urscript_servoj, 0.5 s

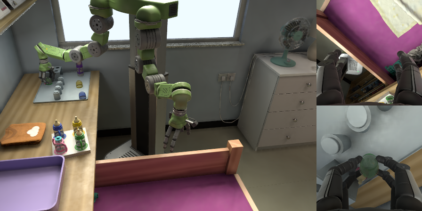R joints 66 15 38 42 141 117 61, 287 -661 55, 0 0 -100, 97 24 0, 29, tips 19 -22 146, 18 23 146, -18 22 145, -18 -23 146. L joints 65 -16 78 54 111 158 -127, 253 568 194, 0 0 -100, 99 13 0, 126, tips 18 74 147, 18 -74 147, -18 -74 147, -18 74 147. Torso joints 723. Base. Camera 1008 1120 977, -62 -56 -54, -68 73 3
servoj([1.1518, 0.2625, 0.6697, 0.7295, 2.4581, 2.0403, 1.0627]) # right
rq_move(196) # right
set_thumb([0.019, -0.022, 0.146]) # right
set_index([0.018, 0.023, 0.146]) # right
set_middle([-0.018, 0.022, 0.145]) # right
set_ring([-0.018, -0.023, 0.146]) # right
servoj([1.1355, -0.2773, 1.3647, 0.9489, 1.9336, 2.7655, -2.2129]) # left
rq_move(0) # left
set_thumb([0.018, 0.074, 0.147]) # left
set_index([0.018, -0.074, 0.147]) # left
set_middle([-0.018, -0.074, 0.147]) # left
set_ring([-0.018, 0.074, 0.147]) # left
set_torso([0.723])
set_base([0.000, 0.000, 0.0000])

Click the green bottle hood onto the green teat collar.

servoj([1.1498, 0.2523, 0.7085, 0.7330, 2.4287, 2.0918, 1.0319]) # right
rq_move(226) # right
set_thumb([0.019, -0.014, 0.143]) # right
set_index([0.018, 0.009, 0.141]) # right
set_middle([-0.018, 0.009, 0.142]) # right
set_ring([-0.018, -0.009, 0.142]) # right
set_base([0.000, 0.000, 0.0001])
